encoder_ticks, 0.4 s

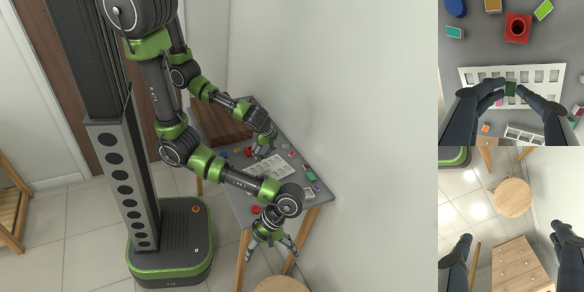R joints 31 3 85 -22 -108 -31, 399 -466 887, 20 -16 -97, 98 2 20, 126, tips 0 -75 146, 12 74 147, -12 74 147. L joints -40 7 78 -34 -67 -113, 459 -32 875, -4 -2 -100, 95 32 -5, 15, tips 0 15 145, 12 -16 146, -12 -16 146. Torso joints 795. Base. Camera 192 -831 1700, 7 73 -68, 100 -8 2
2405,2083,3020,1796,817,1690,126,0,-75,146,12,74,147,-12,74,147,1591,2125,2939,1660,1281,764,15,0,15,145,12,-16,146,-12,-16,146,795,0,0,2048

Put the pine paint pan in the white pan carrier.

2405,2083,3020,1796,817,1690,126,0,-75,146,12,74,147,-12,74,147,1584,2137,2875,1655,1341,775,0,0,8,143,12,-10,145,-12,-10,145,795,0,0,2048
